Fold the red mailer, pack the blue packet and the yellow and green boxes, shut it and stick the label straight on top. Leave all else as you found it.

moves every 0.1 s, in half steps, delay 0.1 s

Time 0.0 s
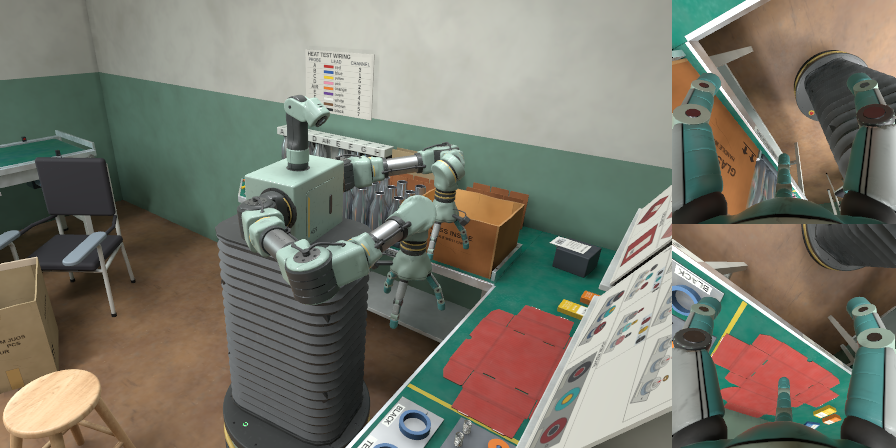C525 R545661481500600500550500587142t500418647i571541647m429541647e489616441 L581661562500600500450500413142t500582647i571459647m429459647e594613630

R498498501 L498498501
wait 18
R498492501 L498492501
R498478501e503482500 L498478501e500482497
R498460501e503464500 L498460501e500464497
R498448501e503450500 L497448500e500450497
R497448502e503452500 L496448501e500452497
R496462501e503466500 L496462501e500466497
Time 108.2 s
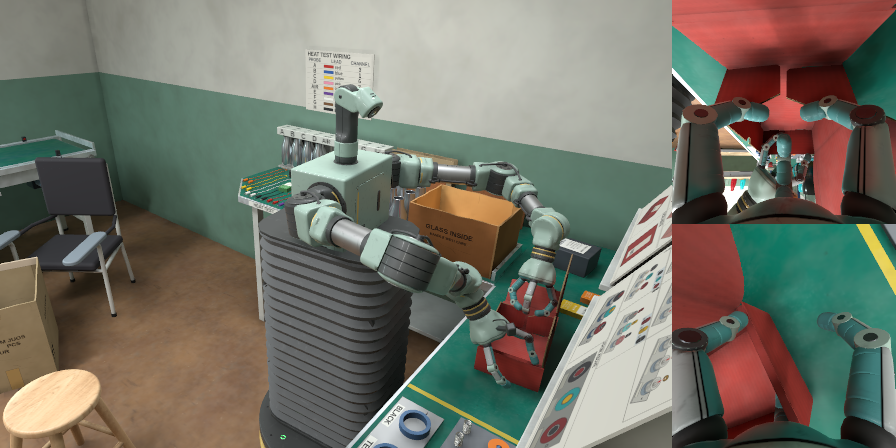C525 R605689458552578464417555500086t500447646i543525646m455523646e535606434 L632684507476590463597522489038t500528632i523487632m477487632e632619597

R499520498t500506501m511504500
R495500494498504504500t500509501m507505500
R494494492498504504500t500510501m504505500 Lt500505504
R494502492501506504500t500510500m502504500
R495512494501506504500t500508500m502503500
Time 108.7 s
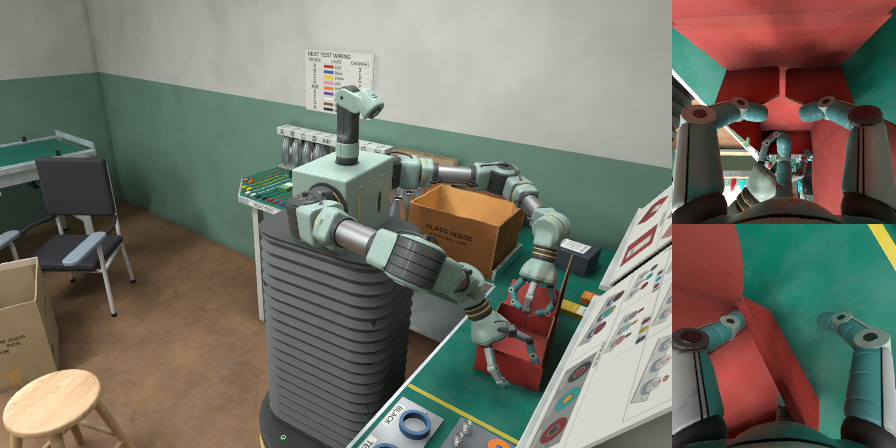C525 R606691459550579464416554501083t500447647i543525646m462526646e538606436 L632684507476590463597522489038t500527632i524486633m477487632e633619597

R496518495t500508500m501502500 Lt500506503
R495510497500506503500m500502500
R495494497501508502500m499502500
R495490497501508502500m497502501 Li510500504
Rt500507499m497502501
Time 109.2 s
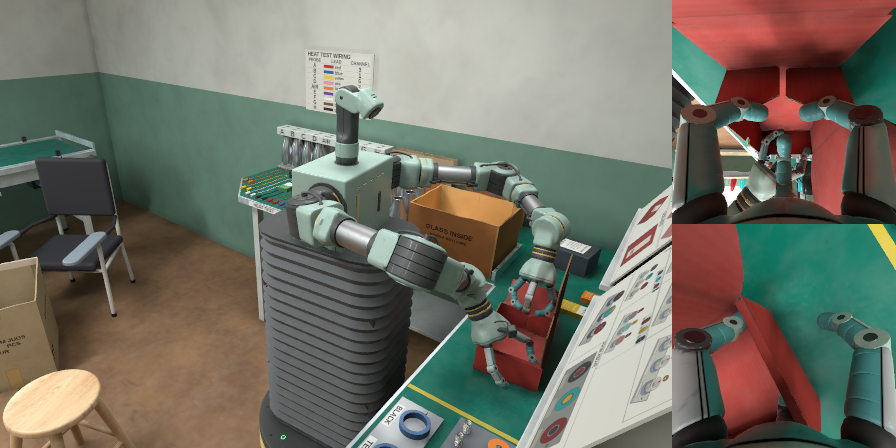C525 R606691459548579463415553503082t500449647i543525646m462527646e539606437 L632684507476590463597522489038t500527633i524486632m477487632e633619597

R496494495m497501500
Rt500503499m498500500 Li509501504
Rm498499500
Rt500501500m499498500
R497498493500504500500t500501500m499498500
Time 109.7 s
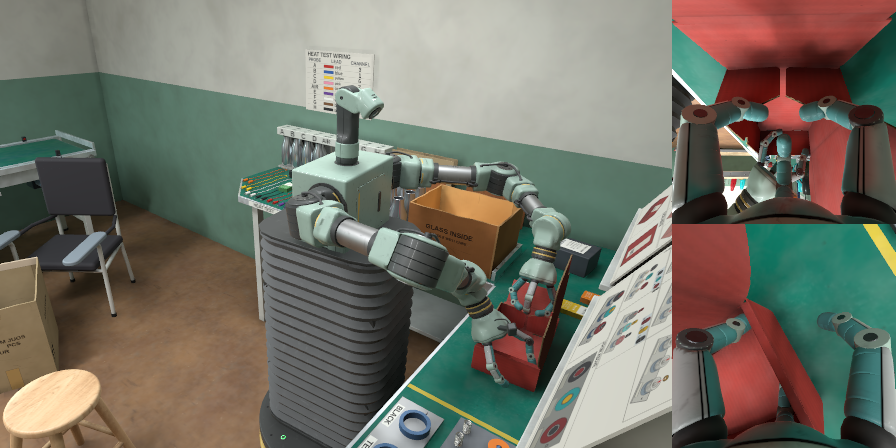C525 R606690460547580462415552504083t500453647i543525646m457528647e539606437 L632684507476590463597522489038t500527633i524486633m477487632e632619597

Rt500500499
Rm500499500
R498498494t500499500m501499500
R495496497500498500500
R488496502502488499500
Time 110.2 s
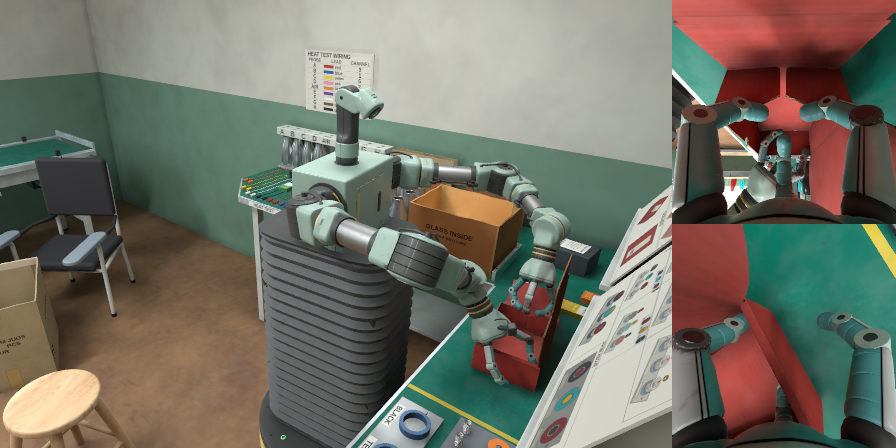C525 R606690460547580462415552504084t500451646i543525646m455525647e539605437 L632684507476590463597522489038t500527633i523487633m477487632e632619597

R488490502500482497500t500499500m502500499
R490486500498482494500 Lt500505503i509500504
R492480496497490493500
R492478493495502494500m503502500
R490482490496510495500e502486503
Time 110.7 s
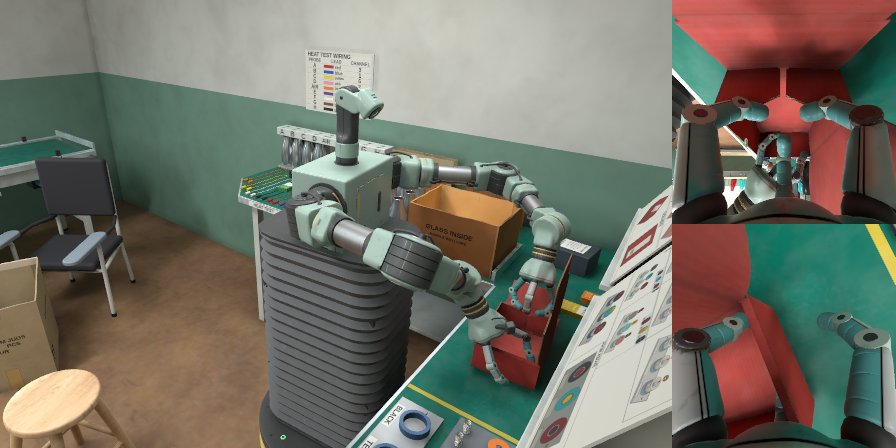C525 R604688460552578466416554496085t500450646i543525646m454524646e535604435 L632684508476590463597522489038t500527633i524487633m477487632e633619597

R486488486498514497500
R485492481499514498500m505501500
R485496478m505501500 Lt500504503
R488498482m506501500
hold
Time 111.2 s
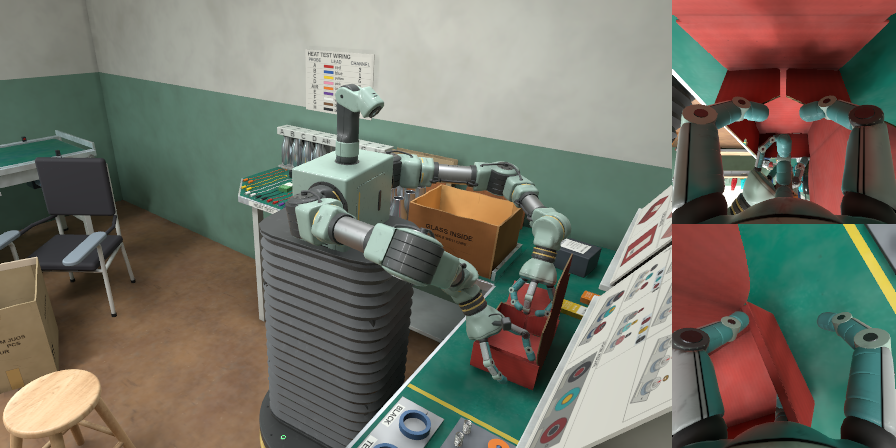C525 R603686458551577461417556500087t500448646i543525646m454525646e536603435 L632684507475590463597522488038t500527633i524487633m477487632e632619597

R494500492500502500500m508501500
Rt500502501m509501500
Rm510501500
Rm511501500 Li509500503
Rt500502500m512501500
R495504494501502502500m513501500
R496508495502506503500
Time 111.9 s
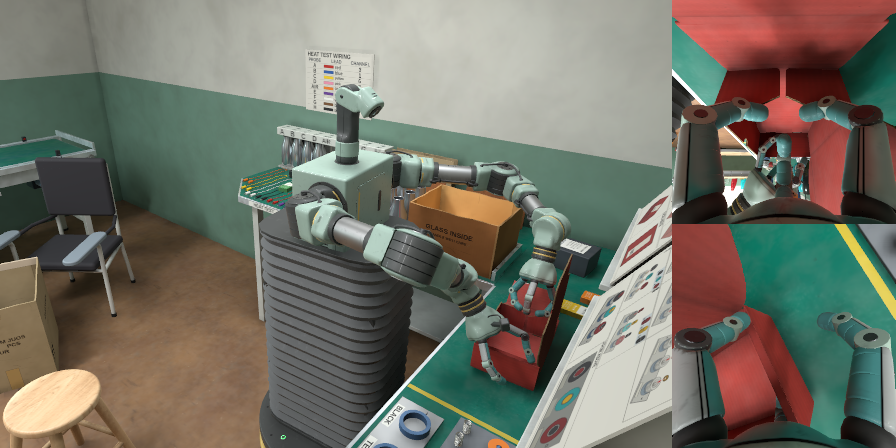C525 R603686457551576460418556502087t500449647i543525646m452525647e536603435 L632684507476590463597522489038t500527633i523486633m477487632e632619597

R496510495502508503500m514501499
Rm514501499
R496504495500504503500t500502499m514500499
Rm515500499 Li509501503
hold
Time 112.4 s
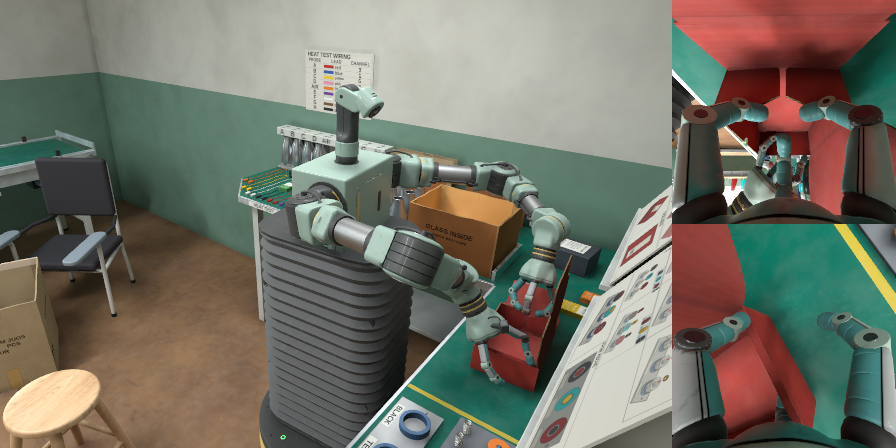C525 R603687457550577459417556505086t500449647i543525646m454526647e536604436 L632684507476590463597522488037t500527633i523486633m477487632e632619597

Lt500505502
Rm515500498
R496504495500502503500
R496510498500504503500m516500498
R494516499501506504500
R496520501502506506500
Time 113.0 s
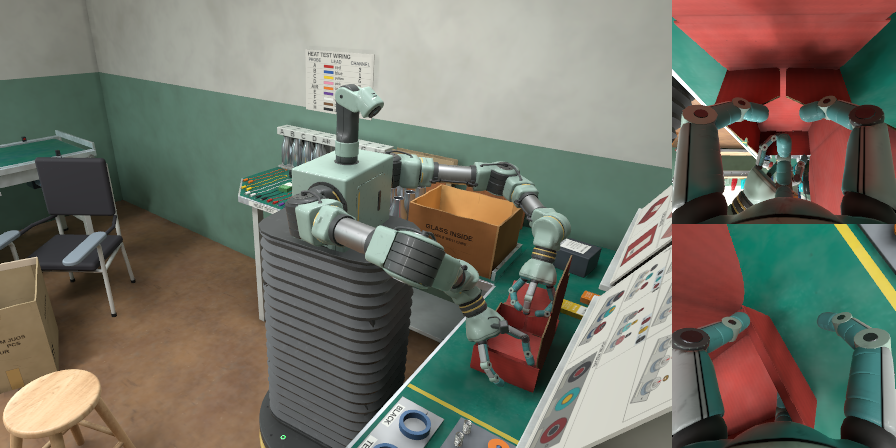C525 R603688457549577459417556507086t500449646i543525646m456526646e537604436 L632684507476590463597522488038t500527632i523486633m477487632e632619597

R496524501503506507500t500503501 Li510501503
R496528501503504510500t500504501 Lt500504503
R497530500t500505501
R498530501t500507501
R500522500t500509501m512502499
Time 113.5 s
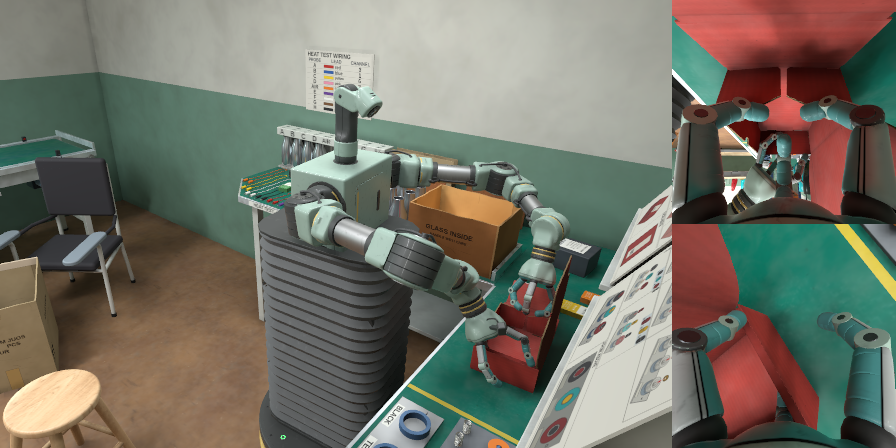C525 R602689458548577458418556511086t500445646i543525646m459524646e538606436 L632684507476590463597521488038t500528633i523487632m477487632e632619596

R500510500t500510501m511502500
R500506500t500511501m510502500
Rt500511501m509502500 Lt500503502
R498510501t500510500
Rt500510500m509500499
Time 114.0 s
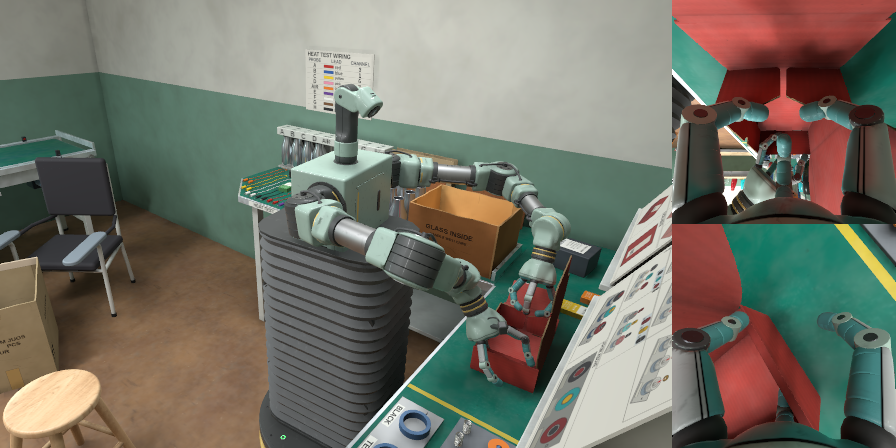C525 R603688458547578458418556511085t500448647i543525646m459526647e538605436 L632684507476590463597522489038t500527632i523487632m477487632e632619596

Lt500503503
Rm508499499
hold
R497510502m507499499
R497506502502496509500t500510500m507498499
R497512502
R497522502m506498499
R497532502
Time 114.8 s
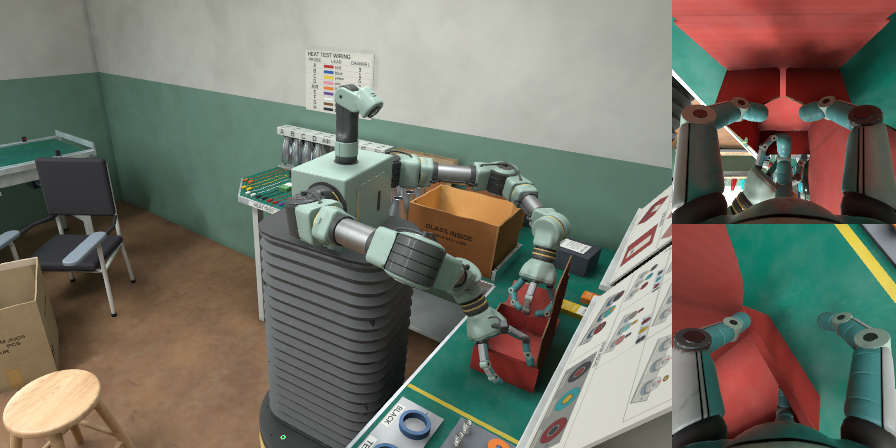C525 R603688458547578459417555511084t500450647i543525646m458526647e538605436 L632684507476590463597522489038t500527633i523486633m477487632e632619597

R497540502
R497542502500496510500m505498500 Lt500503502i509501504
R498544501
R498544501t500513500m504499500
R500540503m503500500
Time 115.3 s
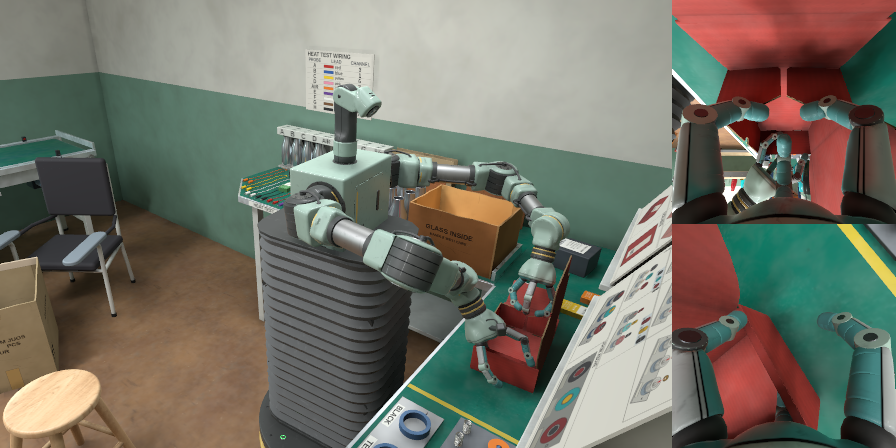C525 R602689458549576459419558510085t500446646i543525646m459524646e537607436 L632684507476590463597521488038t500528633i523487633m477487632e632619596

R500528503501498517500t500515500m503501500
R500510503t500516500m502502500 Li509499503
R499504506t500517500 Lt500502501
Rt500517500m502502500e509488508
Rt500516500m502501500 Lt500502502i509500504
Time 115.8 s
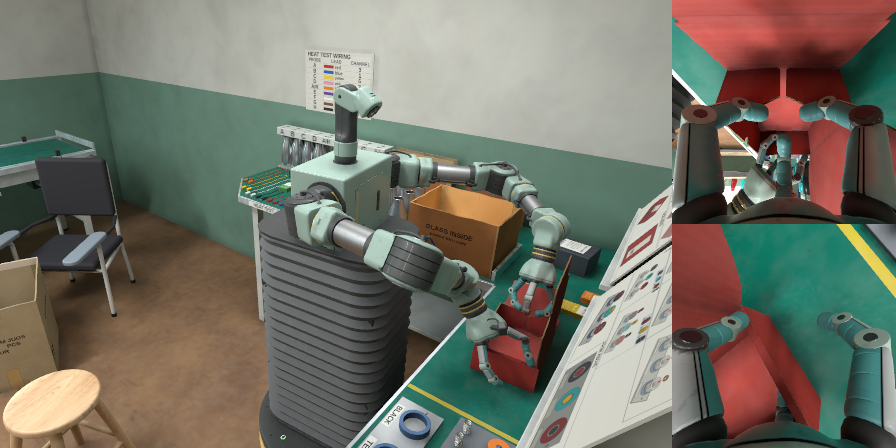C525 R603689458548577459418557510084t500449646i543525646m458525646e537607436 L632684507476590463597522489038t500527632i523486632m477487632e632619596

R497512505t500514500m501501500
Rm501500500
Lt500503502i510501504
Rt500512500m501500500
hold
R501498502500500500500t500511499m501500500 L501500502500500500500
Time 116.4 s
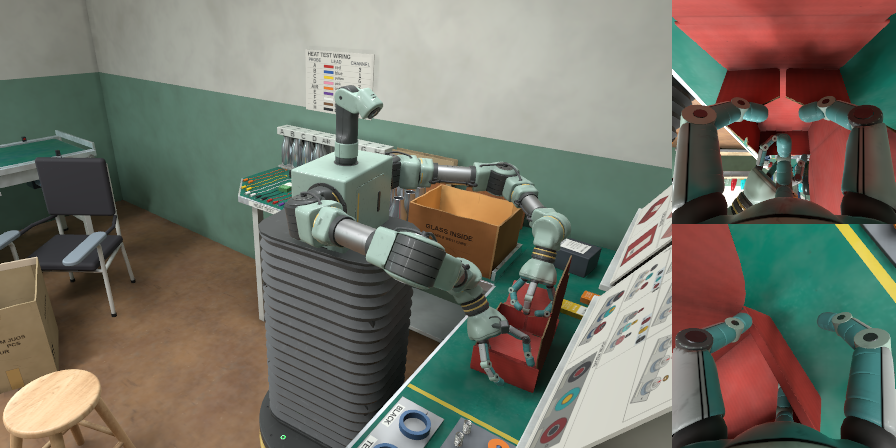C525 R603688458547578459417555510083t500451647i543525646m457526647e538605436 L632684507476590463597522489037t500526632i523486633m477487632e633619597

Rt500511499
Rt500510499 Lt500503502
R497502502t500507499m500499500 Lt500503502
Rt500505499 Li506501502
Rt500504499m499500500 Li504500502
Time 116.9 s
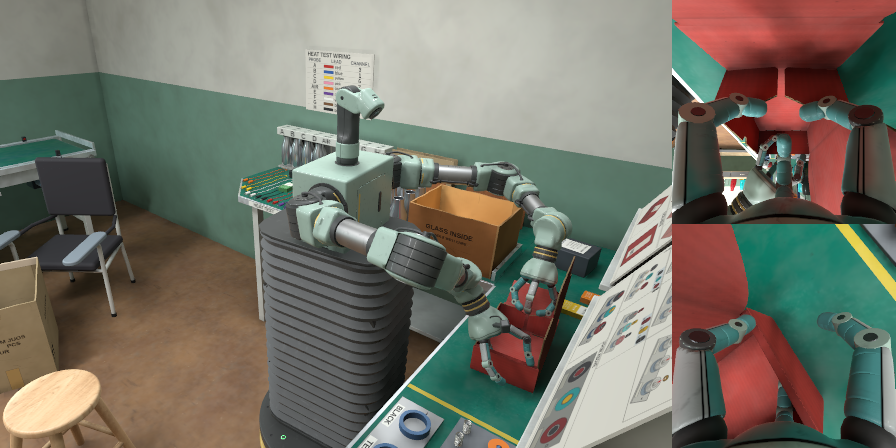C525 R604687458548577458418557510080t500455647i543525646m457525647e538605436 L633684507476590464597522489040t500527633i528488634m477487632e632618597

R493510503501498507500t500503500m499500500 L494512505i503500501
R491518505503498513500t500502500 L492520506t500502501i502500501
R491520505503498513500t500502500 L491522507i501499501
Rt500503499 Li501499501
Rt500504500 Li501498501
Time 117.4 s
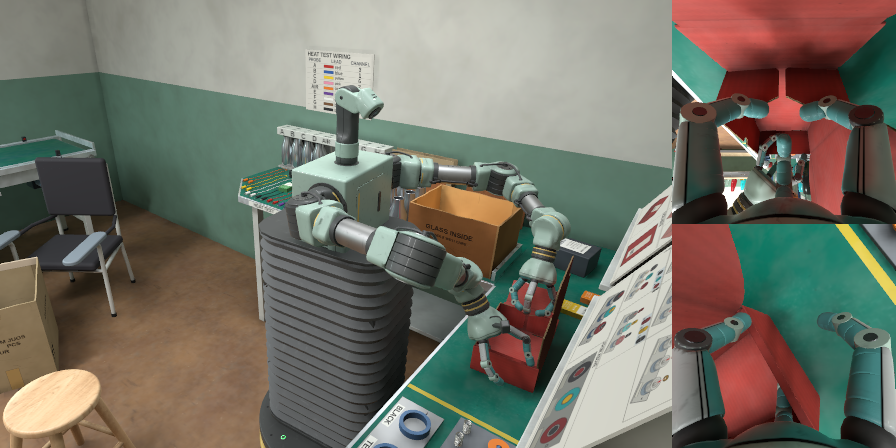C525 R603688458546579459416554510085t500450647i543525646m456525647e538604436 L632684507476590463597521488039t500527632i526489633m477487632e633619597

Li501497501
Lt500502502
Rt500507500 Li501497502
Rm501501500
hold
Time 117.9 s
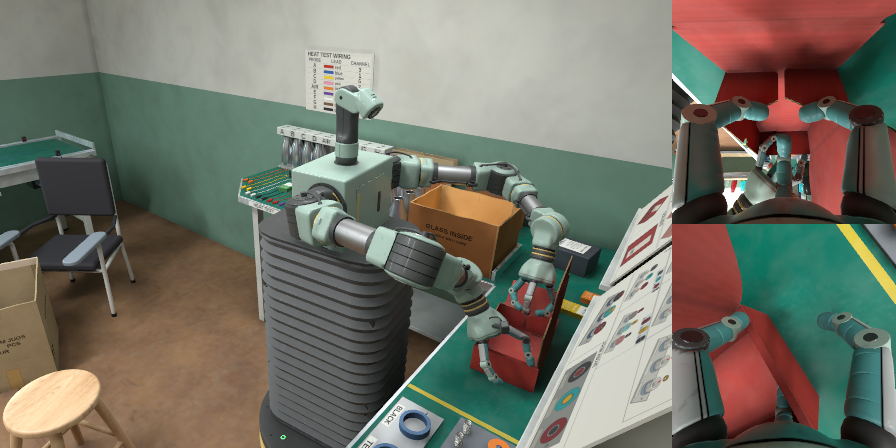C525 R603688458546579459416554510086t500448646i543525646m456525647e538605436 L632685507477590463597520488037t500526631i524487633m477487632e633619597

Rm501502500
Rt500508500 Lt500503503i502498501
R498520501501498507500
R497530500501494507500
R497538500
R497544500502492509500 Li503498501
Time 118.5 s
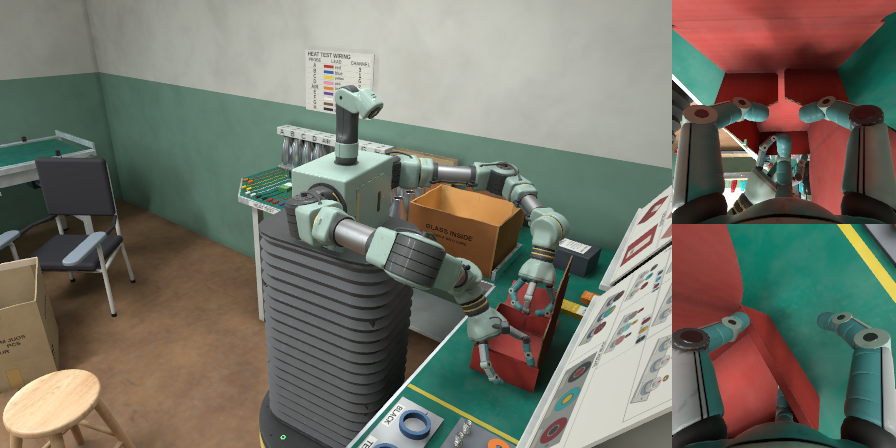C525 R603689458547578459417554509085t500449646i543525646m457526647e538605436 L632685507477590463597520488037t500527631i523487633m477487632e633619597

R497544500t500510501 Lt500503503
R497542500 L495516504
Rt500513501 Lt500503503
Rt500515501
Rt500516501
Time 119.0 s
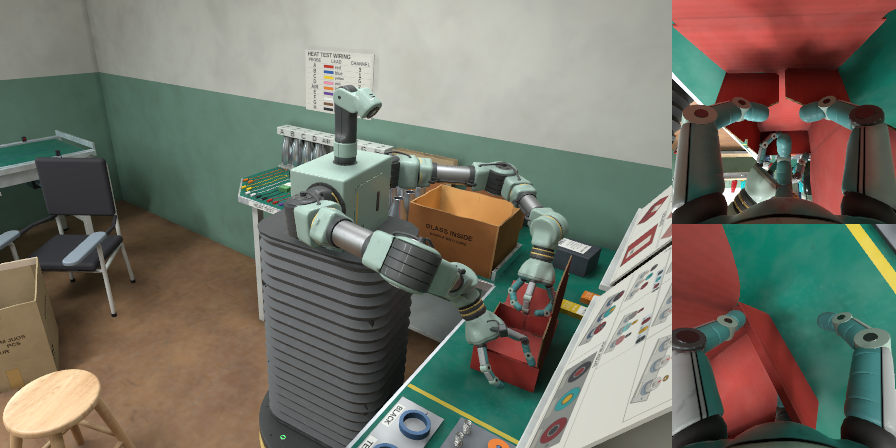C525 R603690458551577460418557507088t500444646i543525646m457526647e536608435 L632685507477590463597520488037t500527632i523487633m477487632e632619597

Rt500517501
Rt500518501m500499500 Lt500504504i504497501m499499500
R496526495t500520500 Lt500512506i513492506m492495506
R493502491t500515499m494505502 Lt500518508i515491509m489494509
R491490489m491507502 Lt500523509i517491510
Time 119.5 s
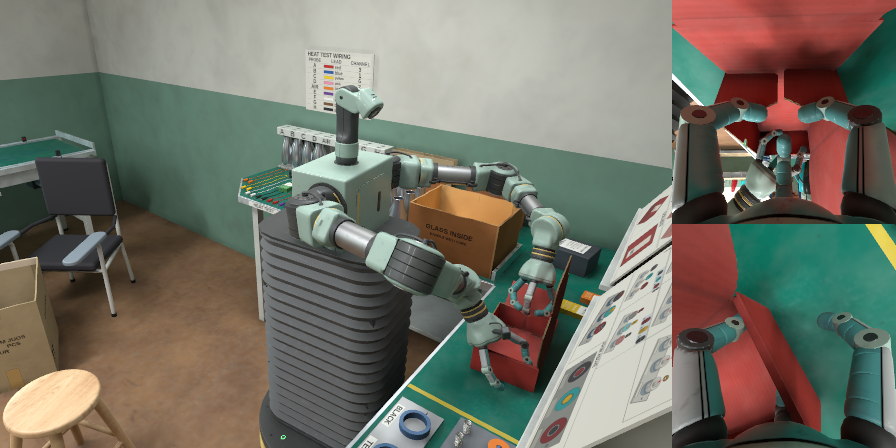C525 R604693460548579462415553505078t500452648i543525646m463520645e538608436 L632684507477590462597520488041t500526632i524485633m472484636e633619597

R491484492t500511499m491508502 Lt500520506i521488511
R494486492t500508499m490507501 L494502505t500520505i524486510m499499501
R497488500t500500499m491507501 L494450499t500499501i503499501
Rt500496499 L497416512502500499500t500496503i493505497
Rt500494500m494504500 L504404525505500496500t500493501i490506497
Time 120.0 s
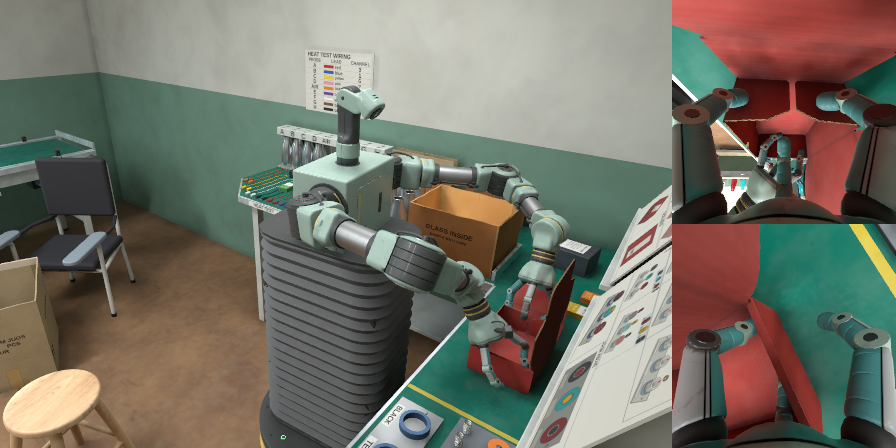C525 R603691458545581462414551506077t500462647i543525646m456526647e537606436 L632685508475590464597522489075t500546640i544474645m466481641e633619598

Rt500493500 L518416545511500494500
Rt500492500 L537436565517498489500
Rt500493500m499501499 L551456583522498485500t500499500
L558468592525498483500
Rm501500500 L550476578522500485500
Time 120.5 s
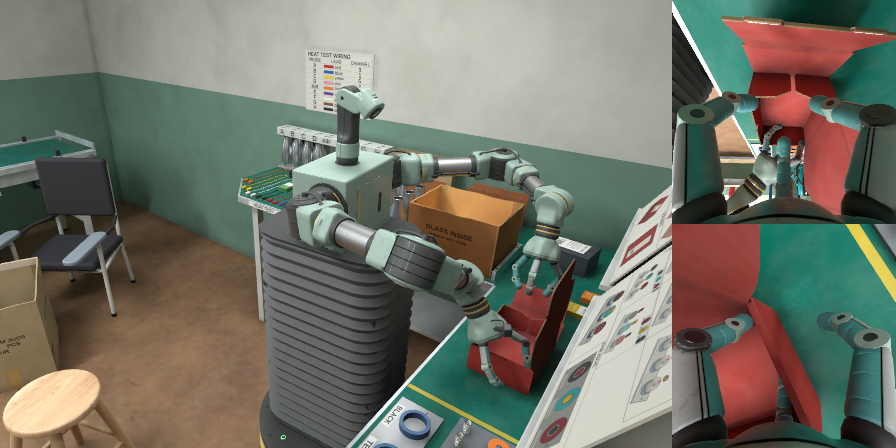C525 R603690458545581462414551507086t500451646i543525646m453528647e537606436 L636670517480593470598518491063t500539641i535480642m466480641e632607603

L530486550
Rm501499500 L513492523
Rm502499500
Rm502498500
Rm502498500
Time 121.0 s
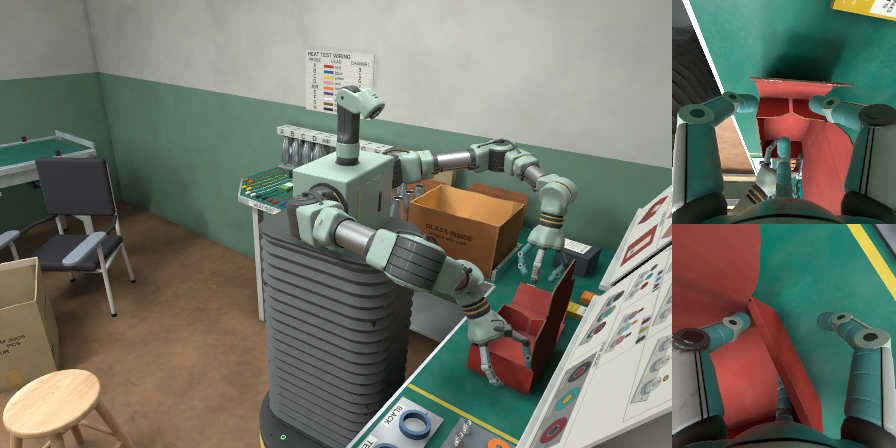C525 R603690458545581461414551507087t500450646i543525646m454527646e537606436 L643668527486597479599512492063t500539641i535480642m466480641e632602607

hold
hold
hold
R497496502
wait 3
R493478508499518498500t500505500i496498500m504497500
R491462515499538498500
